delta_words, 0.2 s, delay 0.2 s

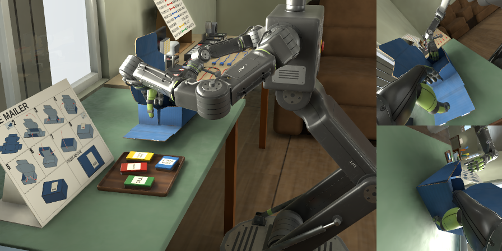R -51 692 1980, -51 86 0, -12 -7 -99, 3, tips 16 36 124, 21 55 126, 4 53 125, -12 51 122, -27 50 109. L -115 583 1621, 7 98 18, -24 19 -95, 66, tips 15 -6 124, 21 -88 125, 4 -87 125, -12 -88 121, -27 -90 109. Base. Camera 727, 0 37 93, 100 1 0

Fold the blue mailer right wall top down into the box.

R left 1 down 1 away 3 tipnear 3 tipleft 1 close 3t504540478i498476488m501489494r501494497l500499500 L left 25 down 83 near 37 tipaway 19 tipright 6t501500500i500499500r500501500l500500500 B500500500
